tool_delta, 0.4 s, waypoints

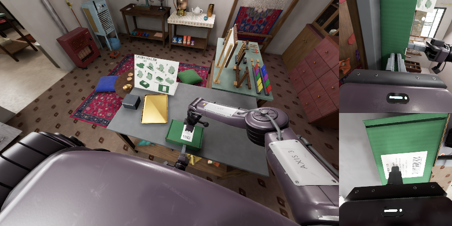R 133 736 357, -4 100 3, -30 2 -95, 0. L 102 775 239, 30 21 93, 5 -98 20, 6. Base. Head 20 56. Camera 1604, 0 83 56, 100 0 0

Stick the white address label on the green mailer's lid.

R500535505497500500500 L500500502500500500502 B500501500 E499500
